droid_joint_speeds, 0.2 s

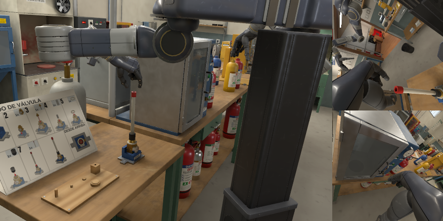R joints 62 78 -51 102 64 -98 25, 499 -319 454, 0 0 -100, 100 0 0, 96, tips 15 -12 123, 21 106 124, 4 106 125, -13 107 122, -28 104 102. L joints 69 85 -91 88 135 -80 -117, 434 220 336, 30 -34 -89, 56 82 -13, 23, tips 15 -20 125, 15 -74 126, 7 -43 74, -10 -41 65, -22 -40 59. Torso joints 802. Base. Camera -598 495 596, 88 -36 -32, -36 -93 8

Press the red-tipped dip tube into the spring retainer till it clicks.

[0.02, -0.02, -0.01, 0.03, -0.01, 0.00, 0.01, 0.00, 0.000, 0.000, 0.000, 0.000, 0.000, 0.000, 0.000, 0.000, 0.000, 0.000, 0.000, 0.000, 0.000, 0.000, 0.000, -0.75, 0.32, -0.28, -0.73, 0.29, -0.52, 1.04, 0.76, 0.000, 0.000, 0.000, 0.000, 0.000, 0.000, 0.000, 0.000, 0.000, 0.000, 0.005, 0.004, 0.000, 0.000, 0.000, 0.010, 0.000, 0.000, 0.00]
